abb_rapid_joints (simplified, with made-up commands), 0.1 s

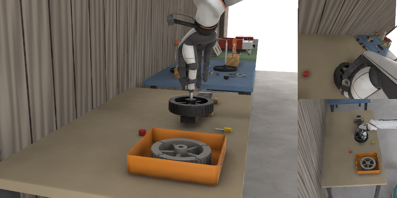R joints 9 29 80 -45 52 41, 768 -176 162, -1 0 -100, 69 -73 -1, 20, tips 22 44 176, 30 84 178, 5 86 178, -17 79 173, -39 82 155. Torso joints 491. Camera 269 808 382, 54 -81 -24, -83 -55 0
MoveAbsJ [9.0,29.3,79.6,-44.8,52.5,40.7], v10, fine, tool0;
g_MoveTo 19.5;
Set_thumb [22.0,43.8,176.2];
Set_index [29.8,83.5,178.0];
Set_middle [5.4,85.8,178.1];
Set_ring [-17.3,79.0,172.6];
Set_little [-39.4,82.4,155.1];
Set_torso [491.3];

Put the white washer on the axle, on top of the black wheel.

MoveAbsJ [11.6,34.9,69.8,-46.4,58.1,39.2], v400, fine, tool0;
g_MoveTo 4.8;
Set_thumb [22.7,54.1,173.7];
Set_index [29.1,76.4,175.8];
Set_middle [5.4,80.3,176.1];
Set_ring [-17.3,78.9,172.6];
Set_little [-39.3,82.4,155.1];
